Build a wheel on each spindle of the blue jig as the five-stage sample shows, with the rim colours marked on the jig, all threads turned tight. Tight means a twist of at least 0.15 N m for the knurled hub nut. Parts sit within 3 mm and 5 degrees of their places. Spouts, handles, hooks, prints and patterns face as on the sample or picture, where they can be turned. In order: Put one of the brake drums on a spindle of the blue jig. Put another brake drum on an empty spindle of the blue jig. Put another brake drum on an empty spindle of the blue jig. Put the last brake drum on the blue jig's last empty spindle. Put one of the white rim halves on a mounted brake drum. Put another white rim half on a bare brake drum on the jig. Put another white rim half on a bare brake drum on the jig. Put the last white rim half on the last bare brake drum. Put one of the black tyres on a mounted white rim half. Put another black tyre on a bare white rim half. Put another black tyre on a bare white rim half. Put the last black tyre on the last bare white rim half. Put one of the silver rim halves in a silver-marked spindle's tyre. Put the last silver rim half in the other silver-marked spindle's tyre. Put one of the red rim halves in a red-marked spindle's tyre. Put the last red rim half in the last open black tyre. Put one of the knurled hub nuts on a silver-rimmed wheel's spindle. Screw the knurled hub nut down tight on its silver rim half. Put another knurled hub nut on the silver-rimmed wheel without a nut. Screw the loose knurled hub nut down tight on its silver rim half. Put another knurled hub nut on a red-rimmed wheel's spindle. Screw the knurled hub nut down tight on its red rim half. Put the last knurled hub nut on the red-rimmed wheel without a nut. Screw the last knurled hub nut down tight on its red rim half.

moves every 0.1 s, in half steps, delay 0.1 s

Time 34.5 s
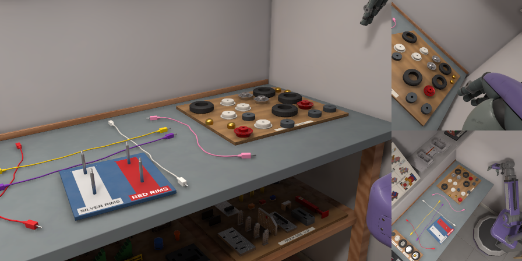C521 R630539529500600500443500582093t515490622i521603619m504605623r487605619l472601598e644502488

hold
R500496500
R500486500e500486500
R500472500e500472500
R500460500e500460500
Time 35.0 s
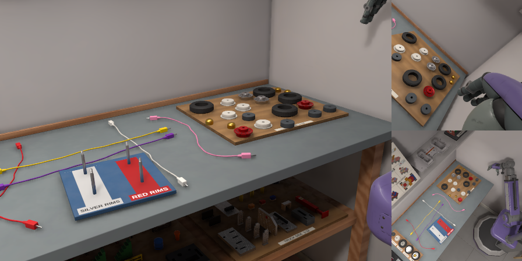C521 R630537529500600500443500582093t515490622i521603619m504605623r487605619l472601598e644501488

R501450498e500452500
R501442498e500444500
R500440500e500442500
R500448500e499450502
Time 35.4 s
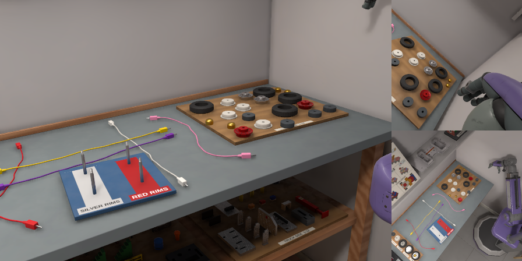C521 R630526529500600500443500582093t515490622i521603619m504605623r487605619l472601598e644491488

R500460500e500460500
R500464500e500464500
R500464500e500464500
R500462500e500462500
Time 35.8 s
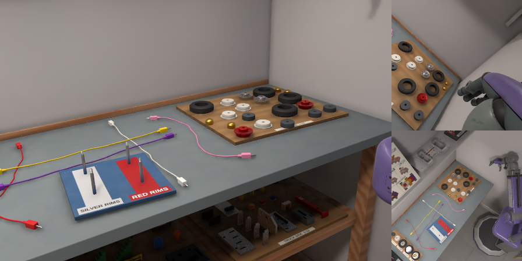C521 R630517529500600500443500582093t515490622i521603619m504605623r487605619l472601598e644481488

R500458500e500458500
R500452500e500454500
R501464498e501464498
R499468497e501468498
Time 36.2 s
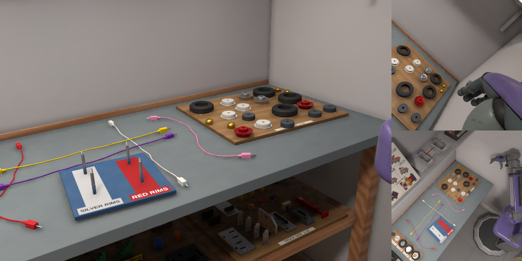C521 R630508529500600500443500582093t515490622i521603619m504605623r487605619l472601598e644472488

R500464500e500464500
R500464500e498462499
R500476500e498474499
R500488500
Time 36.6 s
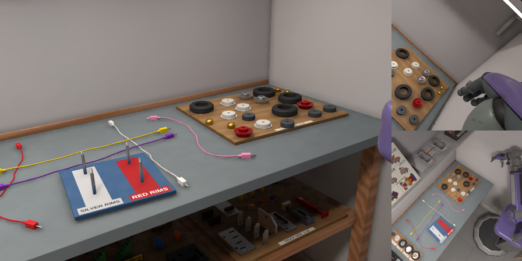C521 R630502529500600500443500582093t515490622i521603619m504605623r487605619l472601598e644465488

R500496500
hold
hold
hold
B500501500
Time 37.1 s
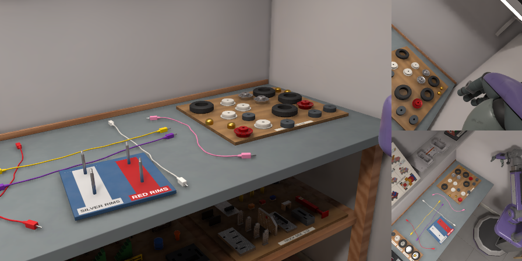C521 R630501529500600500443500582093t515490622i521603619m504605623r487605619l472601598e644464488

B503509500
B508523500
B512534500
B512536500
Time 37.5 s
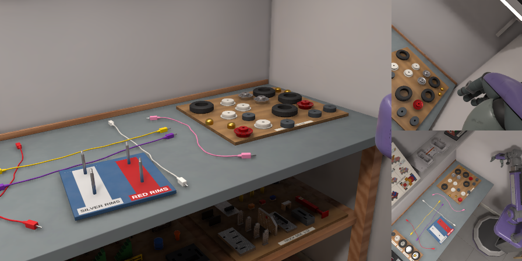C521 R629501529500600500443500582093t515490622i521603619m504605623r487605619l472601598e640464487

B509528500
hold
hold
hold
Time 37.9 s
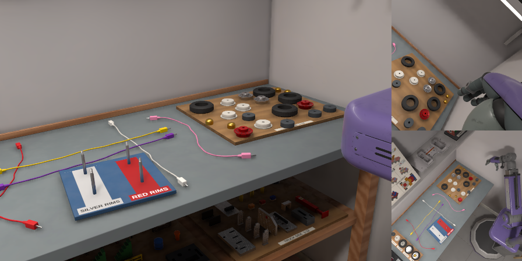C521 R613501524501600500443500582093t515490622i521603619m504605623r487605619l472601598e628464483

hold
hold
hold
hold
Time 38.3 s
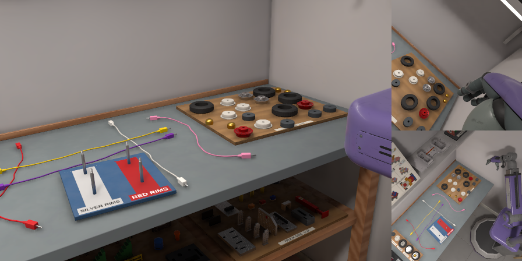C521 R615501525500600500443500582093t515490622i521603619m504605623r487605619l472601598e629464483

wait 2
Ri501500500r500493502l500498501
Ri502500500m501500500r500464501l501481507
Ri502500500m502500500r501442485l504457503
Rm502500500r503441464l509441481
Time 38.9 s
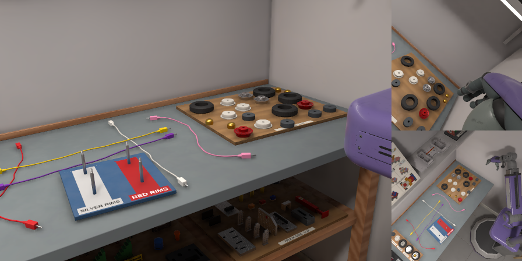C521 R615501525500600500443500582093t515490622i522603619m504605623r487592622l472596601e629464483

Rr504464462l509453467
Rr503485473
Rl503494489
Rr500499494l502499494
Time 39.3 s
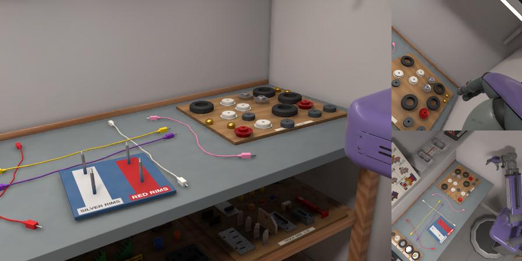C521 R615501525500600500443500582093t515490622i523603619m506605623r491533583l480534576e629464483

R496508507t500504500i500497501m500496500
R490520520500502500500t500507500i500494502m500493500r500500498
R479538534t500510500i500491503m500490500
R469556547500504500500t500511500i500492502m500489500
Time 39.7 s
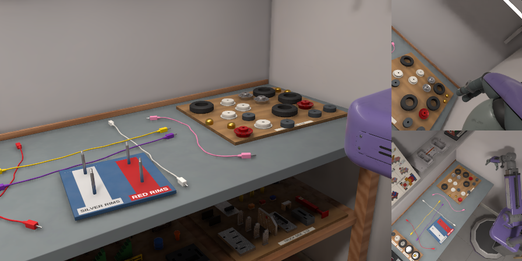C521 R614503527500600500443500582092t515494622i523600620m506601623r491532578l482533571e628465485

R460568553500506500500t500511500i500491502m500489500
R453574553500506500500t500511500i500491501m500489500
R445578551502506501500t500510500i500491501m500494500
R443578547502506501500m500495500
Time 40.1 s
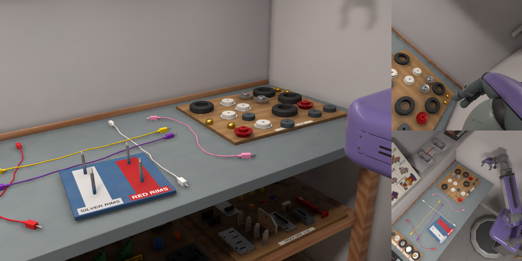C521 R606517537500600499446501584065t515507622i523589623m506587623r492532578l482533570e621476493

R440580541502508501500t500501500i500495500m500496500
R438580537503508499500t500498500
R432582531503506499500t500499500
R432580526502506501500t500502500m500498500
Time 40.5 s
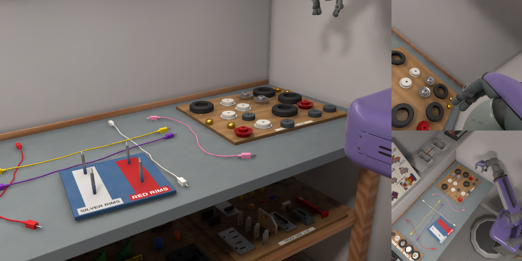C521 R594533546500600499450501587054t515512622i523581623m506582623r492532578l482533570e611489500

R431580521502508501500t500512498i500495500m500493499r500499497l501499498
R428582514502508501500t500502500i501500500m500499500r500499500l501500500
R427582509500506500500t500498500m500502500l500500501
R429580505500506500500i500503500r500500501
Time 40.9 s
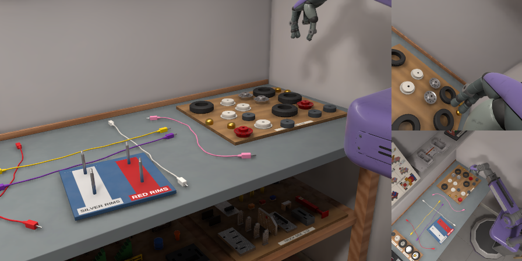C521 R579551551500600500455500589044t515519621i524578623m506577623r492531577l482532569e598503504

R429580501502506501500
R428580496502508501500
R428580491502508501500
R430580488500506500500
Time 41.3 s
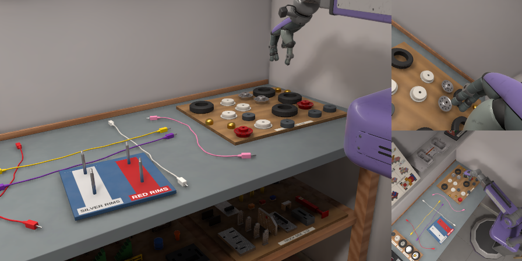C521 R564568552500600500459500591051t515514622i524581623m506581623r492531578l481532570e585517504

R433582483500506500500
R435582479500506500500
R443580479502506501500
R450578479
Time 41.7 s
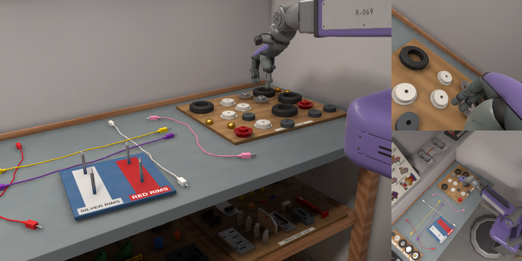C521 R549585549501600500463501593052t515514622i524581623m506581623r492531578l481532571e572531501

R464564482499504502500
R480546490
R491528495
hold
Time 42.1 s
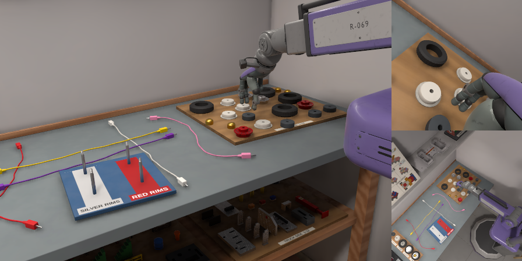C521 R541599545500600500466500594052t515514622i524581623m506581623r492531578l481532571e565543499

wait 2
R503498499
hold
R504496500
hold
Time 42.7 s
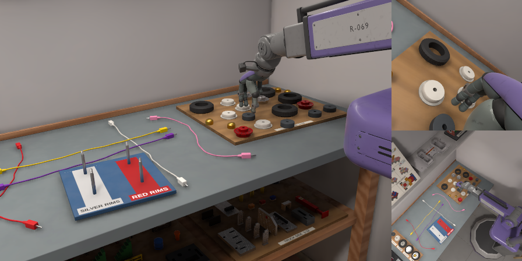C521 R541601545500600500466500594052t515514622i524581623m506581623r492531578l481532571e564544499

R503498499
hold
hold
R501508498
R500518500
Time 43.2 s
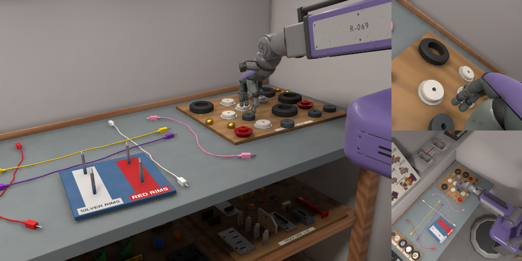C521 R541601545500600500466500594052t515514622i524581623m506581623r492531578l481532571e565544499

R500526500
R502526501t500501500i500499500m500498500
R503524499t500505500i500496500m500495500
R503516499t500508500i500492500
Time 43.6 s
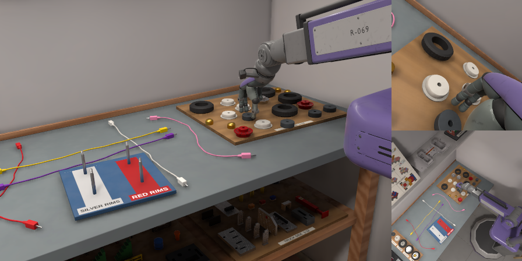C521 R541606545500600499466500594050t515515622i524581623m506580623r492531578l481532571e565548499

R500508500t500509500i500494500m500495500
Ri500496500m500495500
Rt500495500m501500500
Rt501511497i499490499m500493498r500500498l501500499
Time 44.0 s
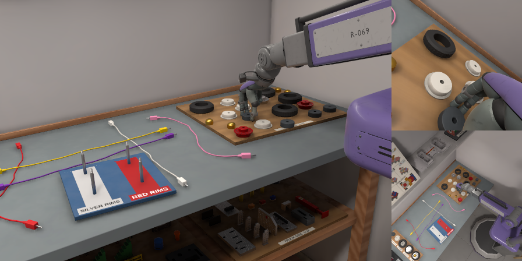C521 R541608545500600499466500594037t515522622i524574623m506574623r492531578l481532571e564550499

Rt503528490i498482497m499485495r500499496l502499496
Rt504535486i498478495m499480493r500499496
R503496499t503526491i499484496m500487496r500499496l502499496
R501480498t502519494i499487497m500491497r500499496l502499496
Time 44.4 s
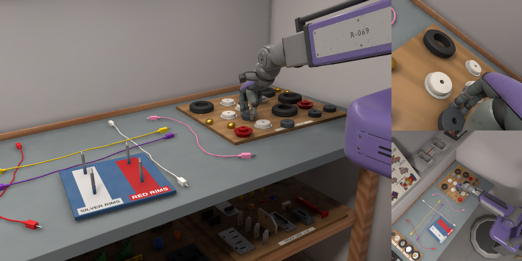C521 R541608545500600500466500594032t515523621i524570623m506570622r492530575l483531567e564550499

R496460495t501516496i498489498m500493498r500499496l501499496
R483438482503496499500t501513497i498492499m500494499r500499496l501499496
R466430467501492498500t501511498i499493499m500496499r500499496l501500496
R444440449500488500500t501510498r500499496
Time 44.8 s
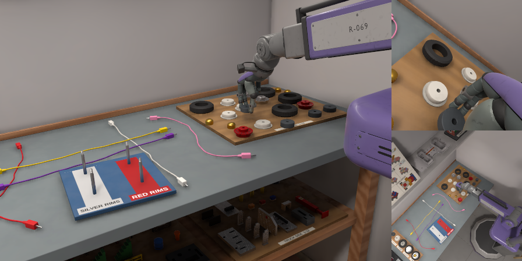C521 R539599543500600501464500593034t515521622i524571623m506571622r492529571l484530561e563544497

R429458435499484502500i499493499r500499496l500500498
R423476427499482502500t500509498i499494499m500497499r500500496l500500498
R424486425500482500500t501510498l500501499
R422490424500482500500r500500497l500501499
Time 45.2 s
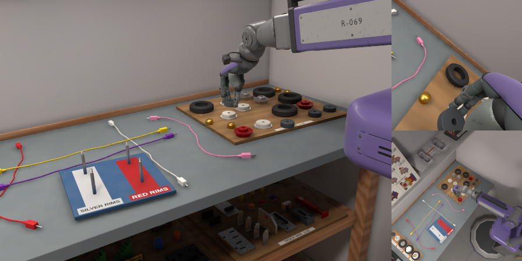C521 R524591530500600500454500589034t515521622i524570623m506571622r492528566l484530558e555536488

R422492424499482502500
R422492421499482502500t501511497i499493499m501496499r500500497
R423492420499482502500t501514497i499491499m500493499
R424492421499482502500
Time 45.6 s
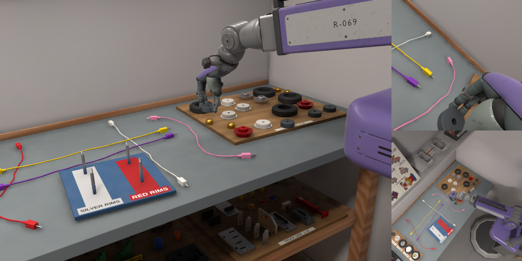C521 R507589514501600501443500582034t515521622i524571623m506571622r492528564l483531557e544535476

R425492419497482501500i499490498r499501498
R427490420497482501500t501511498i499492499m500495499
R427490420499482502500t500508499i499494499m501497499
R427490420499482502500t500507499i499495499m501498499r500501500l501500502
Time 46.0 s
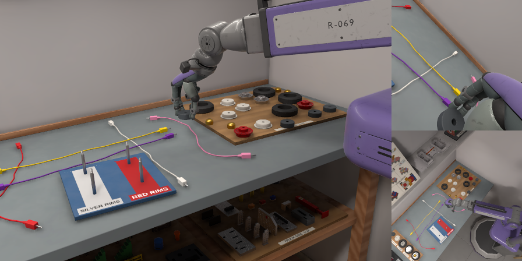C521 R491588497501600500433500574034t515521622i524570623m506570623r492529564l483531556e533533465

R428490418499482502500t500505499i499496499r500501501l501500504
R429490417499482502500t501505499m500499499r500501503l501500505
R431490418499482502500m500498500r499500504l500500505
R433492419499482502500t502511498i499495499m500497499r499500501
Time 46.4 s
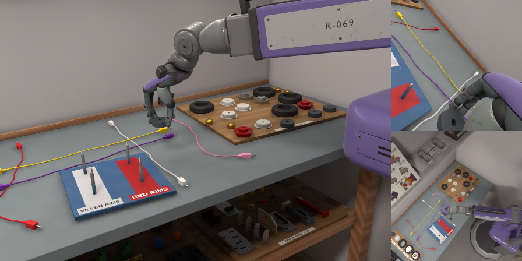C521 R476586480501600501424500565035t515519622i524570623m507570623r492530567l483531560e522532453

R432492416499482502500t502515497i499493499m500495499r500500497l501500500
R433490414499482502500l501500498
R433488414497484501500i499492499r500500496l501500497
R435490415497484501500t501511498i499492499r500500496
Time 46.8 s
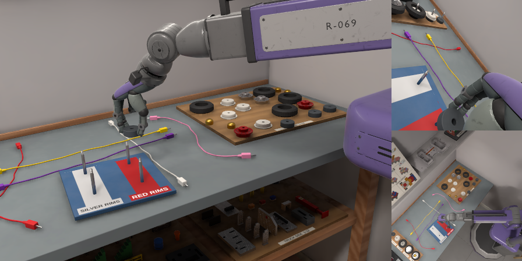C521 R461585462500600501417500555034t515521622i524570623m507570623r492529567l483531559e511531442

R436492416499482502500t501509498i499493499m500496499
R440494418499482502500t501507498i499494499m500497499
R447496425499484502500t501505499i499495499r499500500l501500502
R461502445499488502500t501505499i499496499m500498499r499500502l501500504
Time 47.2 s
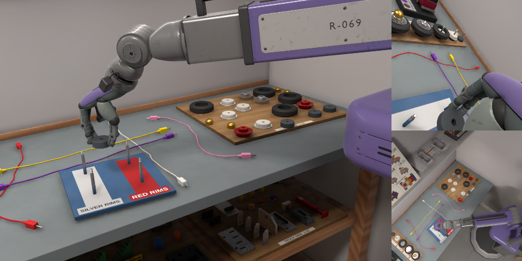C521 R448584445500600501411500545035t515520622i524570623m507570623r492529565l483531557e500530431

R476504466t501507499r499500503l500500505
R489504484t501512497i499494499m500497499r499500500l501500503
R499500494500498500500t501516497i499492499m500494499r500500497l501500500
Rt501517496i499491499m500493498l501500498
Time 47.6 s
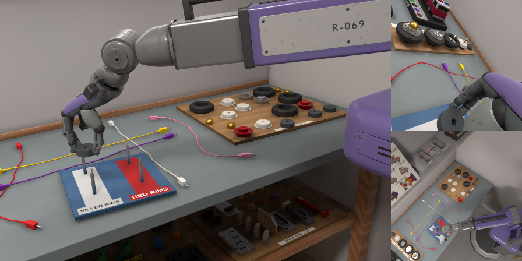C521 R443584438500600501409500541035t516520622i524570623m507570623r492529568l483530561e494531425

Ri499490498r500500496l501500498
Rt501512497i498491498m500494498r500500496l501501498
Rt501509498i498493499m500496499
R505502496t501507498i499494499m500497499l501500500
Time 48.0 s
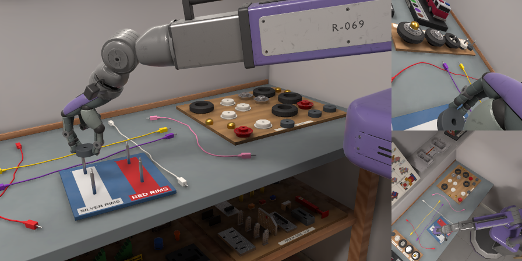C521 R443584438500600501409500540034t515521622i524570623m507570623r492529565l483531557e494531425

R510512492t501509498m500496499
R513524490
R511536493t501512498
R507540497t501514497i499493499m500495499
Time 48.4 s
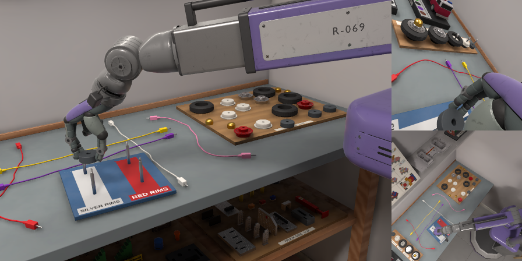C521 R444588436500600501409500540035t515520622i524570623m507570623r492529564l483531557e496533424

R503534499
R502528501t501512498
R502530501t501510498
R502536501t501509498i499493499m500496498
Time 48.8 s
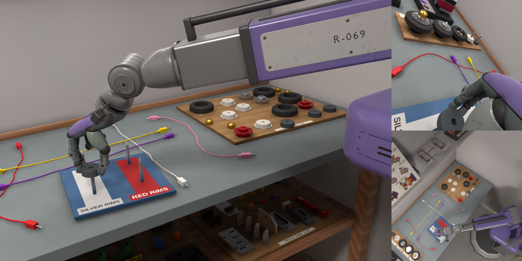C521 R445596436500600501409500540034t515521622i524570623m507570623r492529564l483531557e496540424

R502546501t501508499i499494499m500497499
R502548501t500504500i499497500m500498500r500500499
R502536501t500501500i500501500m500500501r500500501l500500501
R503522499t500500499m500501500r499500500l500500499
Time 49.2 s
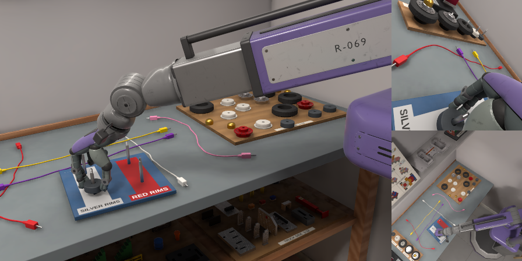C521 R445606436500600501409500540036t515520622i524570623m507570623r492529564l483531557e495548424

R503508499i500501500r500500499l500500499
Rt500499500m500501500r500500499l501500500
Rt500499500i500501500m500502500
Rt500495500i500505500m500506500r500500501l500500501
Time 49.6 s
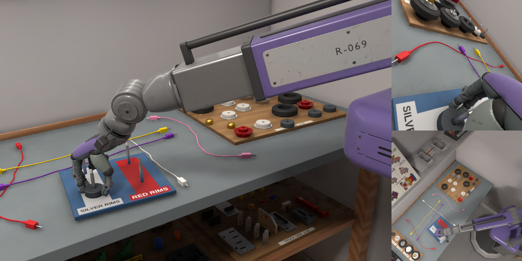C521 R445607436500600501409500540038t515518622i524572623m507572623r492529564l483531556e495550424

Rt500491500i500510499m500512499r499501507l500500506
Rt500491500m500512499r499501506l500499507
Rt500493500i499504500m500506500l500501508
Rm500499500r500501503
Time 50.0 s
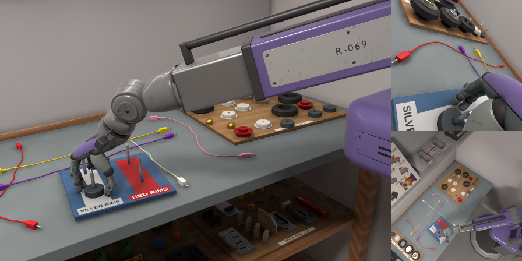C521 R445608436500600501409500540057t515511622i524581623m507584622r492530571l482530562e495550424

R502488501r500501503l500501503
R502468501t499500500r500501503l500501502
R504442505t500503500r500501503l500501502
R506416509498502499500t500505500l500501502
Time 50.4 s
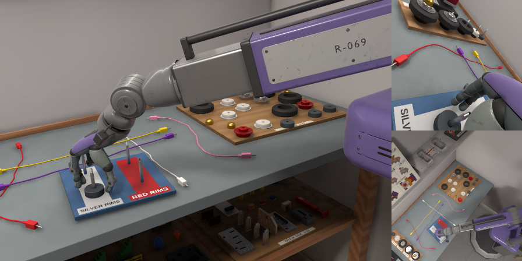C521 R445604436500600501409500540058t515508622i523581623m507582622r492531575l482531566e495548424

R516418531498504499500t500505500r500500503l500501504
R533442565500506500500
R548474590499508502500
R556490600500510500500
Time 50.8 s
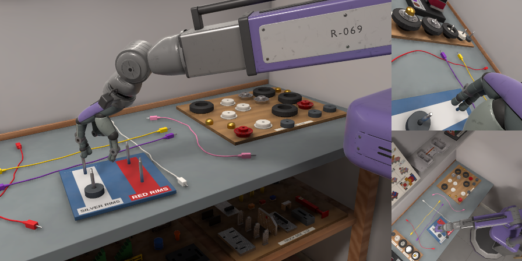C521 R449590445500600500410500543052t515514622i523581623m507582622r492531578l482532570e499536429

R560500600500512500500
R563502600502512501500
R567502597503510499500
R569500594501510498500
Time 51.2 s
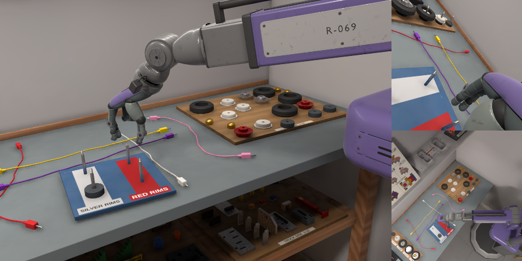C521 R462590466500600500414500550052t515514622i523581623m507582622r492531578l482532570e509535444

R571502591500512500500
R574502590500512500500
R578502588503510499500
R580502584503510499500
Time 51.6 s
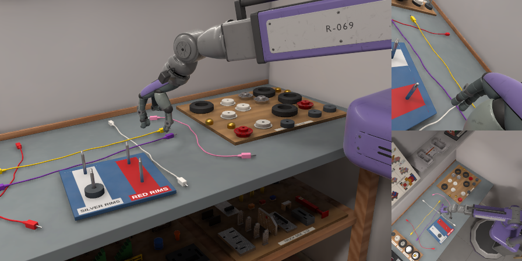C521 R477590485500600499418500557052t515514622i523581623m507582622r492531578l482532570e521535458

R582502581501512498500
R586502578501512498500
R588502575501510498500
R590500574500510500500
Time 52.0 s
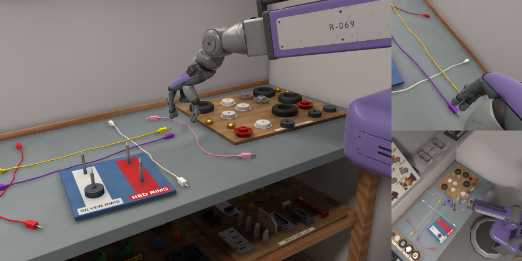C521 R494591502500600500422500563052t515514622i523581623m507582622r492531578l482532570e534536470

R592500573500512500500
R594502569501512498500
R597502564501512498500
R600502563501510498500
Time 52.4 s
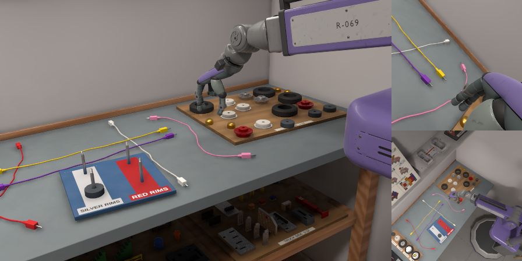C521 R513592517500600499428500569052t515514622i523581623m507582622r492531578l482532570e549536480

R600502559503510499500
R602502556501512498500
R604500552501512498500
R605500550501512498500
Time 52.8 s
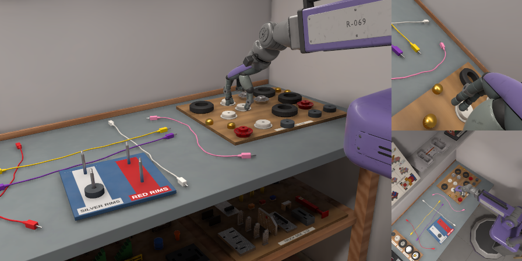C521 R531592528500600500433500574052t515514622i523581623m507582622r492531578l482532570e564537488

R606502546500512500500
R609502544500512500500
R609502541501510498500
R609502536501512498500
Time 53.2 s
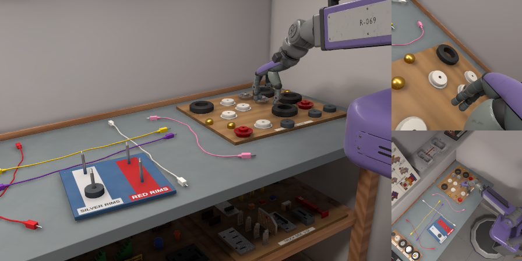C521 R556593539499600500440500580052t515514622i523581623m507582622r492531578l482532570e581537495

R611504533501512498500
R612506529501512498500
R609512525501512498500
R601518520499510497500
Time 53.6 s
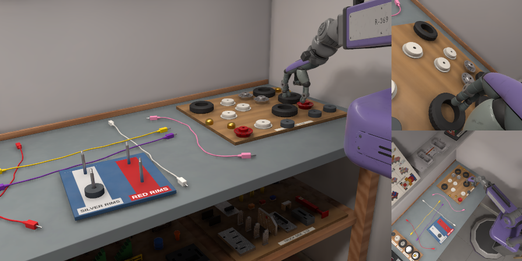C521 R579594545499600500447499585052t515514622i523581623m507582622r492531578l482532570e598538499

R580524514499508497500
R550528507501506498500
R524524503
hold
